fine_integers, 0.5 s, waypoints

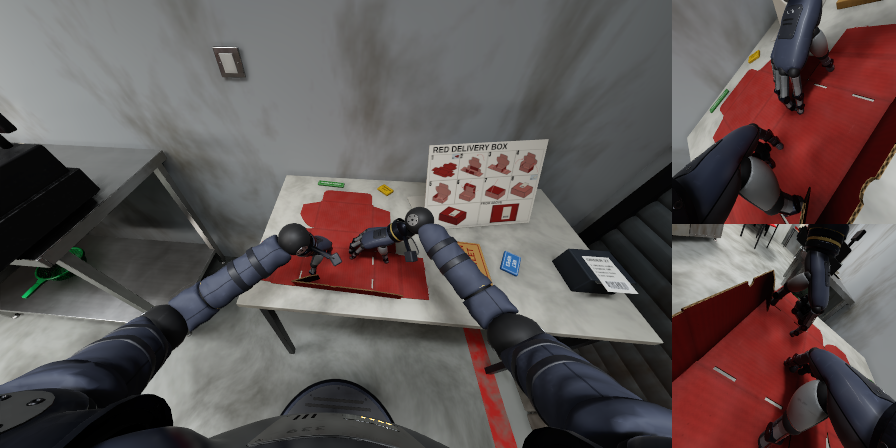R 537 -80 16, 3 3 -100, 10 99 3, 96, tips 15 -10 124, 21 104 125, 5 102 126, -13 105 122, -28 103 103. L 489 75 32, -13 7 -99, -89 42 15, 49, tips 14 -4 125, 15 -92 125, 6 -44 74, -10 -40 66, -21 -39 60. Base. Camera 121 3 647, 66 4 -75, 6 -100 0
53664,-7998,1565,1558,31109,522,9600,1523,-1004,12372,2105,10386,12487,514,10171,12590,-1260,10466,12166,-2816,10315,10292,48947,7533,3198,16390,-25859,-2039,4908,1412,-374,12490,1483,-9202,12515,637,-4362,7443,-993,-4024,6623,-2141,-3947,5989,0,0,0

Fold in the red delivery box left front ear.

53553,-7965,-847,1564,31395,-287,9545,1520,-824,12434,2107,10438,12545,-120,11689,12491,-1255,10470,12162,-2815,10434,10224,48561,7308,2798,16131,-25788,-2242,4982,1659,-203,12386,1467,-9174,12552,639,-4378,7433,-1002,-4031,6683,-2097,-3976,5962,2,1,8
